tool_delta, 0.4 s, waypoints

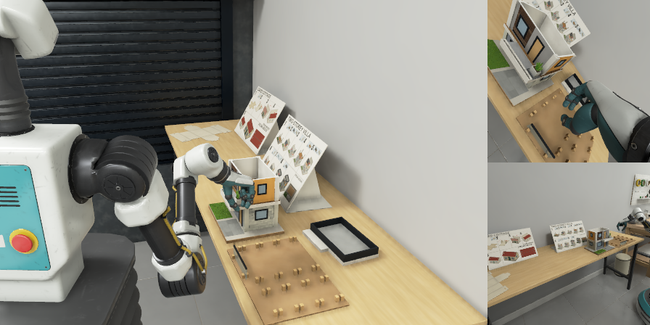R -8 600 1106, 16 99 -2, 75 -11 65, 15, tips 15 33 123, 24 63 124, 6 64 124, -10 40 62, -21 40 56. Base. Camera 788, 0 38 92, 100 0 0

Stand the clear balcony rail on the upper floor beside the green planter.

R470452601511511546507t500494501i500502501m500501501r500500504l500499504 B500500500
